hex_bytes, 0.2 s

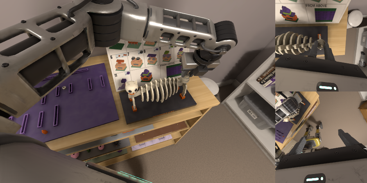R 319 -46 119, 0 100 0, 96 0 -29, 110. L 206 359 362, -1 94 34, 100 0 3, 22. Base. Head 17 53. Camera 507, 0 80 60, 100 0 0

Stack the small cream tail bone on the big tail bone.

800800800800800800000800800800800800800AA3800800800800800
